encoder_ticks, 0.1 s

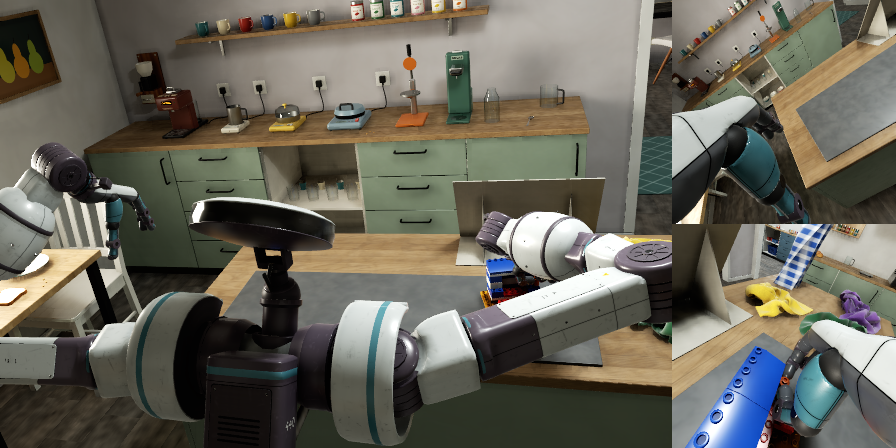R joints 143 66 -118 113 -126 87 -52, 746 -450 72, 27 5 -96, 28 -96 2, 2, tips 25 41 133, 27 71 135, 9 55 79. L joints 118 107 -33 131 110 -96 30, 361 459 395, 0 0 -100, -100 1 0, 119, tips 21 14 152, 30 -130 154, 6 -130 154. Torso joints 372. Base. Camera -707 -433 962, 85 31 -42, 28 -95 -13
3670,2797,708,3332,613,3041,1461,2,25,41,133,27,71,135,9,55,79,3392,3263,1676,3535,3301,957,2393,119,21,14,152,30,-130,154,6,-130,154,372,0,0,2048

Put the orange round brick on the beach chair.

3670,2794,695,3330,610,3032,1469,0,25,44,131,28,68,133,9,55,79,3392,3266,1670,3538,3300,962,2392,119,21,13,152,30,-130,154,6,-130,154,375,0,0,2048
